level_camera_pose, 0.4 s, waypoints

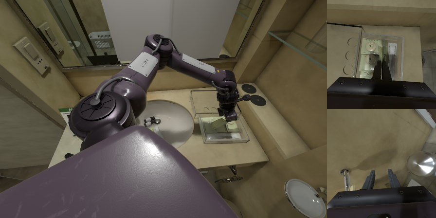R 344 607 -157, 80 58 18, -49 79 -36, 36. L 359 572 371, 42 91 1, 3 0 -100, 3. Base. Head 57 52. Camera 1494, 0 79 61, 100 0 0
R586652211580558518451579464036 L590643343542591501503500400003 B500500500 E500500

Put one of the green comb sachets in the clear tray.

L597658343542591501503500400006
